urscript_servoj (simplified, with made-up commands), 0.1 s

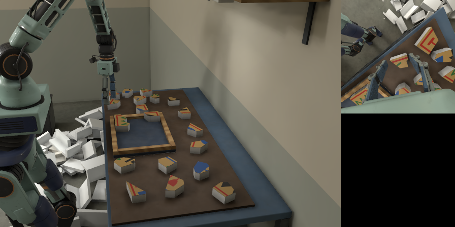R joints -17 38 34 116 -36 36 -82, 337 302 65, 0 -1 -100, 39 92 -1, 74. Torso joints 421. Base. Camera 320 -1149 683, 18 88 -44, 98 -20 1
servoj([-0.2936, 0.6663, 0.5926, 2.0315, -0.6331, 0.6364, -1.4261])
rq_move(118)
set_torso([0.421])
set_base([0.000, 0.000, 0.0000])

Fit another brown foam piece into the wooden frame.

servoj([-0.3093, 0.6820, 0.5725, 2.0355, -0.6535, 0.6088, -1.4069])
set_base([0.000, 0.000, -0.0001])
